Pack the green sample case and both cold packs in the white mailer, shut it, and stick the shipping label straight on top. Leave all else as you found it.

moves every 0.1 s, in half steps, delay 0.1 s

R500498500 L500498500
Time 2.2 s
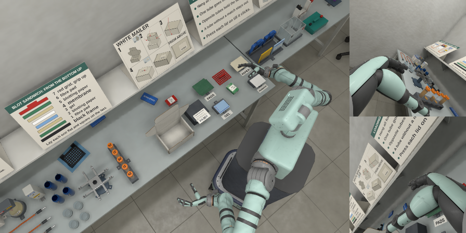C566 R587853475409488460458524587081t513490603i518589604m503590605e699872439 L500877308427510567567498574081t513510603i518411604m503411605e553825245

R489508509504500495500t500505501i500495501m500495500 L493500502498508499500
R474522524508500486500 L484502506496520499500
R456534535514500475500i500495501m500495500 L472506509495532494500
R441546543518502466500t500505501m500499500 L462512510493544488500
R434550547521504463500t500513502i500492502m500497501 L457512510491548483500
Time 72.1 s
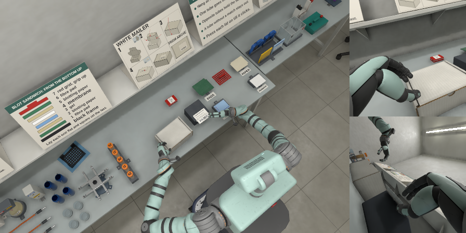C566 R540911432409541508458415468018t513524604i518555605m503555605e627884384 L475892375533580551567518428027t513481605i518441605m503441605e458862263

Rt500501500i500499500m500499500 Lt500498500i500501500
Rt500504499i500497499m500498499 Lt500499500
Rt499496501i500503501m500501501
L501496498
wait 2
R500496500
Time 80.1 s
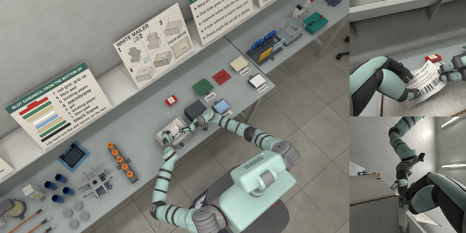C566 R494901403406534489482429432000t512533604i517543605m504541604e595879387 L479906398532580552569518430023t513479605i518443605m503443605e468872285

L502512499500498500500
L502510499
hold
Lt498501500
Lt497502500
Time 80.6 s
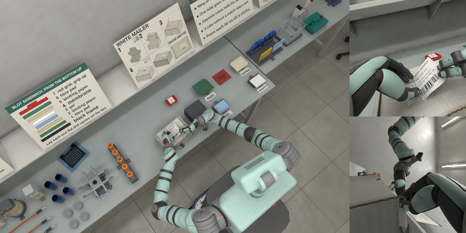C566 R494901403406534489482429432000t512532604i517542605m504541604e594879387 L479907398531579552569519430022t515477604i518443605m504442605e468873285

Rt499506498i500498499m500497498
R501496498t499502500i500499500m500499500 Lt496502500
Rt500499500i500501500m500501500 Lm499501501
R501496496t500499500i500501500m500502500 Lt495502500
R501494496t500498500i500502500m500502500 L501508498
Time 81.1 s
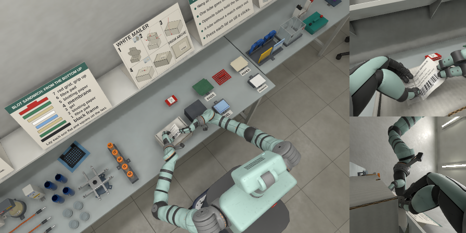C566 R494901402406534489482429432000t512531604i517543605m504541604e595879387 L479907398531579553569519430022t514478604i518443605m504443605e469873285

Rt500498500i500503500m500503500
Rt500494499i500508500m500508500 Lt495502500m499500501
Rt501491500i500510500m500511501 Lt494502500
R502496501t501491500
R504496501t501492500m499506501
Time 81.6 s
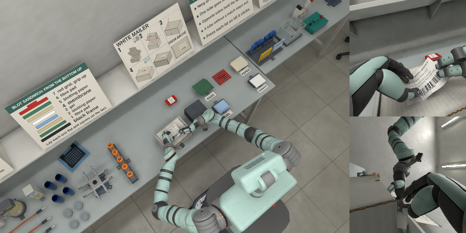C566 R494901402406534489482429432018t513522604i517553605m504552605e595879387 L479907398531579553569519430022t514478604i518443605m504443605e469873285

R504498501
R506498502 Lt494503501m499500502
hold
R508496502t499501500 Lt493503501
Rt499502500 Lt493503500
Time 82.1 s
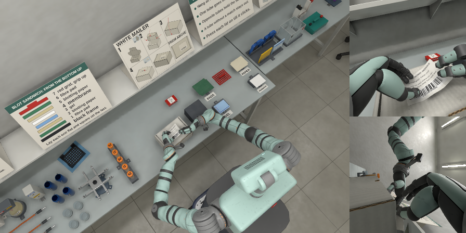C566 R495901402406534489482429432026t514516604i517555605m503555605e596879387 L479907398531579553569519431022t514478605i518443605m503443606e468873285

R508498502t498504500
R508498502t498504500
Rt498505500
Rt500504500 Lt493504499
Rt501503500 Lt493504499m499499500
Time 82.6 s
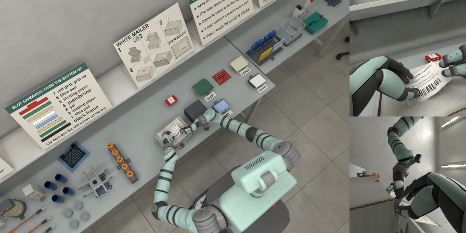C566 R496901403406534489482429432021t512522604i517555605m503555605e597879387 L479907398531579553569519431022t513478605i518443605m503443606e468873285

hold
hold
hold
hold
R498498499
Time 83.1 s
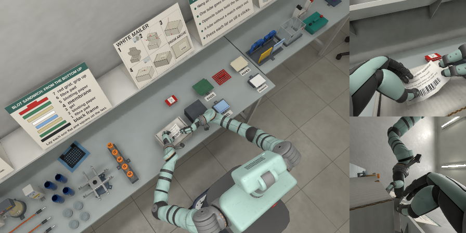C566 R496901403406534489482429432019t513523604i517555605m503555605e597879387 L479907398531579553569519430023t512478604i518443605m503443605e468873285

hold
Lm500500501
hold
Lt494504501
hold
R502498501
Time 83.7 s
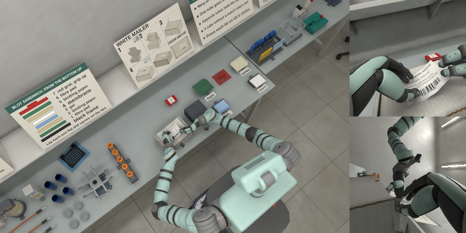C566 R496901403406534489482429432019t513523604i517555605m503555605e597879387 L479907398531579552569519430022t513478604i518443605m503443605e468873285

R504498501
R506498502 Lt493505501
R506498502
R504498501 Lt493506500
R504498501
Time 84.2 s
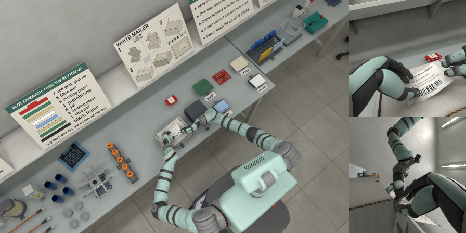C566 R497901403406534489482429432019t513523604i517555605m503555605e598880387 L479907398532579552569518430022t513477605i518443605m503443606e468873285

R506498502
R508498502
R510498503
R510498503 Lt493506500
R508498502
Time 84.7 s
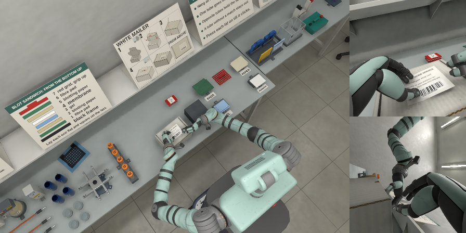C566 R499901404406534489482429432019t513523604i517555605m503555605e600880388 L479907398531579552569519430022t513478604i518443605m503443605e468873285

R504498501
R502498501
Lt493506500
hold
hold
R521488500 L502496501
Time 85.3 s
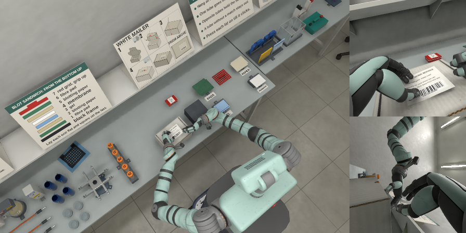C566 R500901404406534489482429432019t513523604i517555605m503555605e600880388 L479907398531579552569519430023t513478604i518443605m503443605e468873285

R544478498 L503484503t493506500
R564470496 L517484513
R579464494500498500500 L529494521t501500500m500500499
R585462494 L523506515t505496500e511502520
R583462495 L509512505t506495500
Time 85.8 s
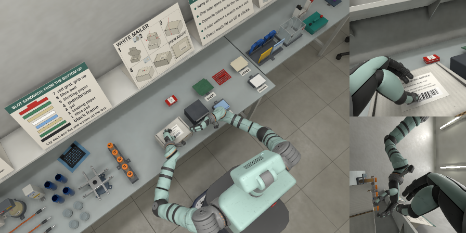C566 R515894404407535489482430431019t513523604i517555605m503555605e622883387 L483906401531580552569518430028t507483604i518443605m503443605e470873289

R566468496e559500490 L502498499
R549478498 L502486499t502498500
R525488499 L508488509t501499500
R507494498 L516498515
L514508510
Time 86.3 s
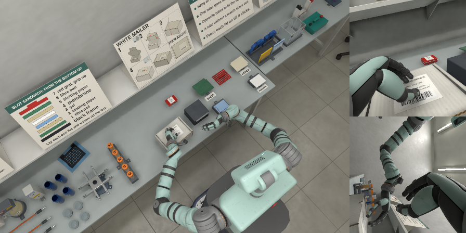C566 R529889403407534489482429431019t513523604i517555605m503555605e632882385 L485905403531579552569518430023t513478604i518443605m503443605e471874292

L508512502
L503498497
L502484499
L510486507
L517496513
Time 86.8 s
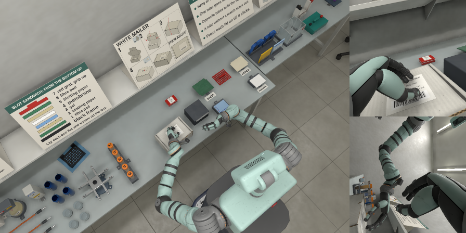C566 R529888403407534489482429432019t513523604i517555605m503555605e632882385 L487905405531580552569518430023t513478604i518443605m503442605e473874293

L514508510
L508512502
L502498499
L502484499
L510484507
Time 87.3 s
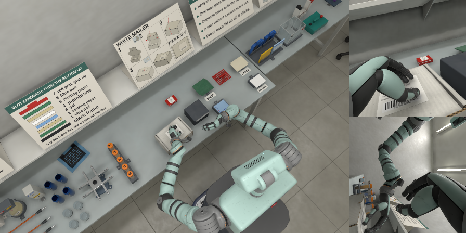C566 R529888403407534489482429432019t513523604i517555605m503555605e632882385 L489906407531580552569518430023t513478604i518443605m503442605e475875295

L517496513
L514508510
L506512502
L501498498e495494503
L494482492t499501500
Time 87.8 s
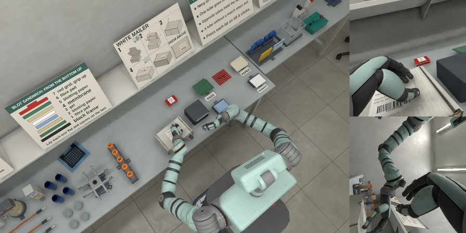C566 R529888403407534489482429432019t513523604i517555605m503555605e632882385 L492907409531580552569518430023t513478604i518443605m503442605e476875297

L472480473
L450488452
L440496443
L441506447
L464514466
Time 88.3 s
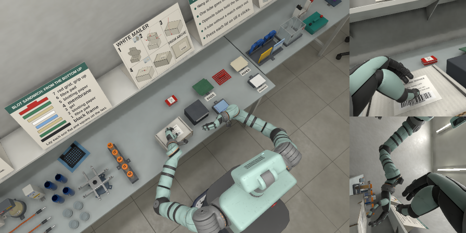C566 R529888403407534489482429432019t513523604i517555605m503555605e632882385 L481905399531580552569518430023t513479604i518443605m503442605e468872286

L489516486
L499498498e494492500
L499478496
L497464482499494496500
L494456465500486492500
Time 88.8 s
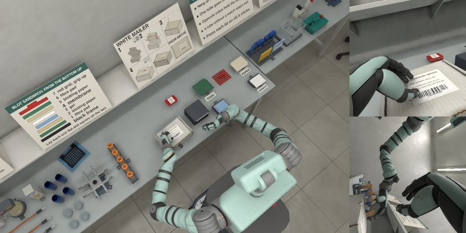C566 R529889403407534489482429432019t513523604i517555605m503555605e632882385 L477904396531579552570518431023t513479604i518443605m503442605e466871283

R501496496 L488456442500480487500
L484460428500474485500
L483462424499470483500
L483464424499472483500e498500443
L485470437500476485500e498496451
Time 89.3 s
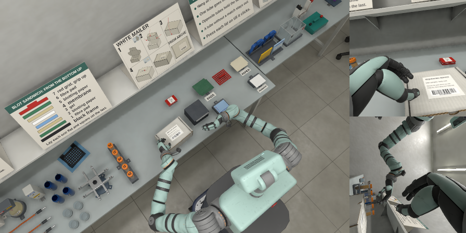C566 R529888403407534489482429432019t513523604i517555605m503555605e632882385 L472892377529575559587505451023t513479604i518443605m503442605e465872267

L489476453499480489500
L495486474
hold
hold
hold
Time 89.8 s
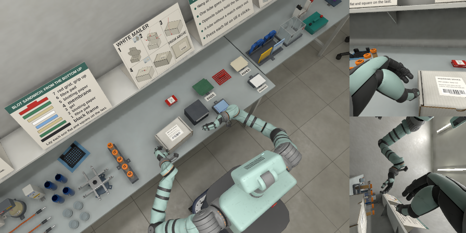C566 R529888403407534489482429432019t513523604i517555605m503555605e632882385 L470889370527574561591501459023t513479604i518443605m503442605e465872262

hold
hold
R502496499
R504496499
hold
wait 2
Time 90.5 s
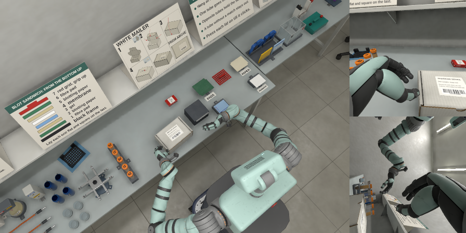C566 R529888403407534489482429432019t513523604i517555605m503555605e632882385 L470889370527574561591501459023t513479604i518443605m503442605e465872262

hold
hold
hold
hold
hold
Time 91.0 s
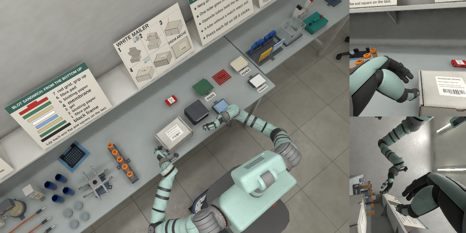C566 R529888403407534489482429432019t513523604i517555605m503555605e632882385 L470889370527574561591501459023t513479604i518443605m503442605e465872262

done
